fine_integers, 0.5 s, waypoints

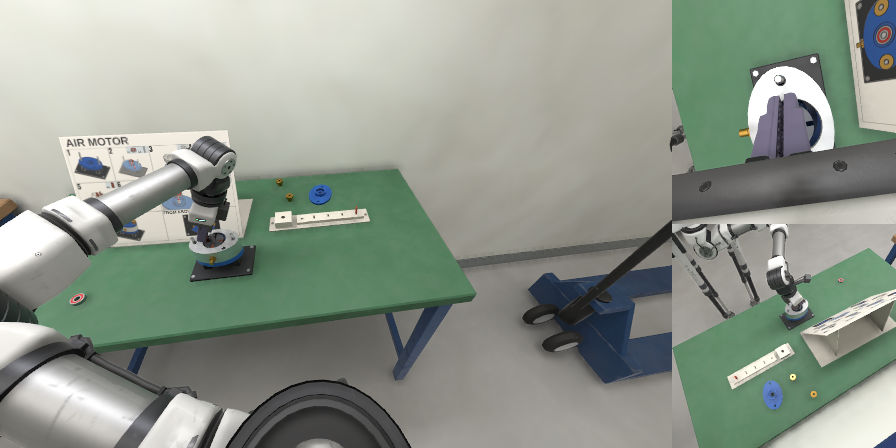R 716 246 116, 1 42 -91, 100 -2 0, 3. Camera 252 -13 548, 72 -12 -69, -16 -99 0
71584,24580,11582,-20012,-19620,-4398,257

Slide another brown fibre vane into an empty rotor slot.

71607,24584,10897,-19966,-19654,-4388,44
